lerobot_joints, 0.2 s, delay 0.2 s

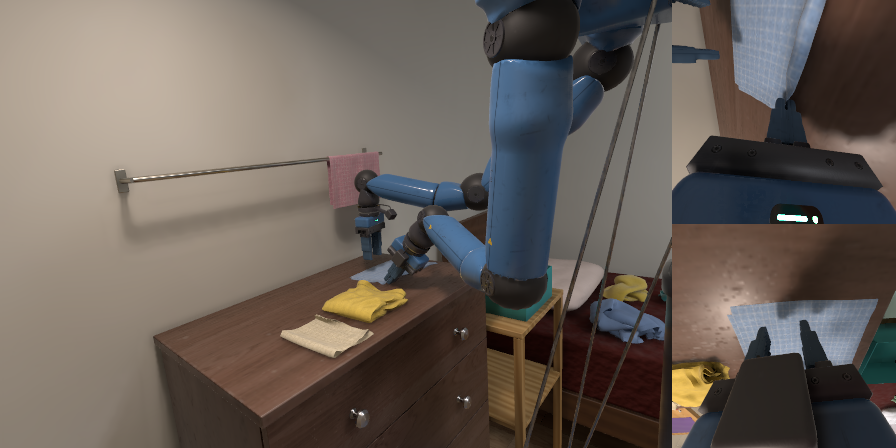R joints -15 38 66 -2 -103 8, 635 -69 248, 3 -2 -100, 12 -99 3, 44. L joints -36 1 104 -23 -73 126, 515 1 209, 64 0 -77, -77 0 -64, 2. Torso joints 788. Base. Camera -109 801 558, 71 -69 -18, -71 -70 -10
{"right_j1.pos": -15.4, "right_j2.pos": 38.1, "right_j3.pos": 66.0, "right_j4.pos": -1.7, "right_j5.pos": -103.1, "right_j6.pos": 8.2, "right_grip.pos": 47, "left_j1.pos": -36.3, "left_j2.pos": 1.3, "left_j3.pos": 104.4, "left_j4.pos": -23.4, "left_j5.pos": -72.9, "left_j6.pos": 126.3, "left_grip.pos": 2, "t1.pos": 787.8, "forward.pos": 0.0, "left.pos": 0.0, "turn_left.pos": 0.0}

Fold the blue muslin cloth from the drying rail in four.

{"right_j1.pos": -18.8, "right_j2.pos": 41.4, "right_j3.pos": 58.7, "right_j4.pos": -2.1, "right_j5.pos": -100.3, "right_j6.pos": 15.5, "right_grip.pos": 47, "left_j1.pos": -36.2, "left_j2.pos": 1.4, "left_j3.pos": 104.2, "left_j4.pos": -23.2, "left_j5.pos": -72.9, "left_j6.pos": 126.2, "left_grip.pos": 0, "t1.pos": 787.7, "forward.pos": 0.0, "left.pos": -0.1, "turn_left.pos": 0.0}
